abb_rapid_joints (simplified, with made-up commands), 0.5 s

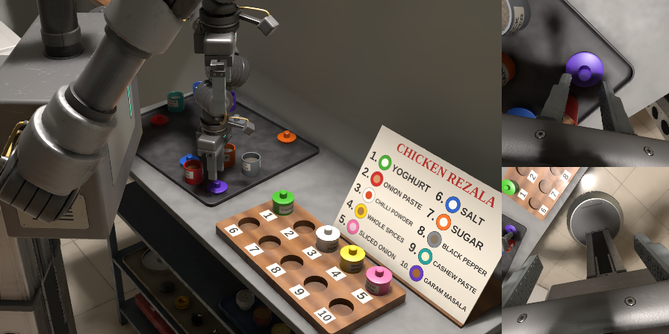R joints 146 1 -93 112 -60 50 -147, 315 24 498, 0 0 -100, 0 -100 0, 110. L joints 79 73 -120 135 -61 -30 127, 258 409 66, 0 0 -100, -31 -95 0, 34. Torso joints 830. Base. Camera 418 -1132 1110, -4 83 -56, 100 4 0
T_ROB_R: MoveAbsJ [145.7,1.0,-93.3,111.6,-60.3,49.5,-147.1], v10, fine, tool0;
T_ROB_R: g_MoveTo 110.0;
T_ROB_L: MoveAbsJ [78.9,72.9,-120.3,135.3,-61.2,-30.1,127.5], v10, fine, tool0;
T_ROB_L: g_MoveTo 34.4;
Set_torso [830.3];
Set_base [0.0,0.0,0.0];

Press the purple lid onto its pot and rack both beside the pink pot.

T_ROB_L: MoveAbsJ [72.4,71.1,-120.6,129.7,-53.7,-32.7,121.4], v80, fine, tool0;
Set_base [0.1,0.0,0.0];
